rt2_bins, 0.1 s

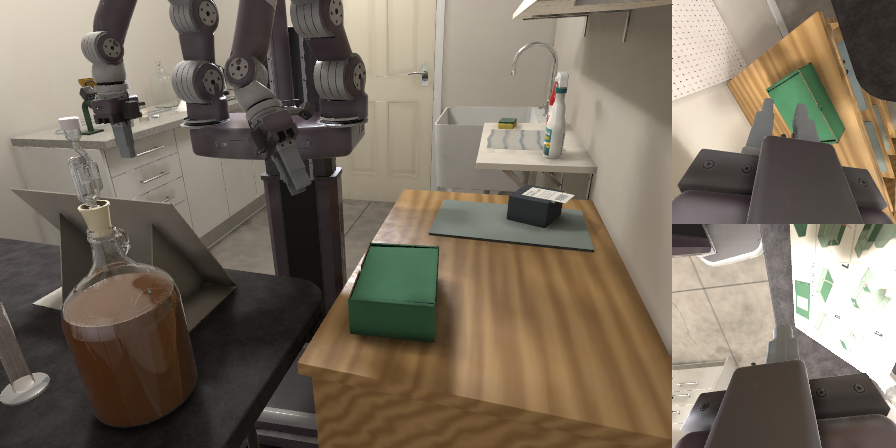R 282 -273 297, 0 -1 -100, 100 -3 0, 0. L 433 188 280, 33 47 -82, -65 -51 -56, 26. Base. Camera 1140 433 519, -89 -23 -40, -23 97 -5

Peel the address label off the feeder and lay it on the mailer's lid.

0 128 128 128 128 128 128 255 133 139 128 131 125 136 185 128 128 128
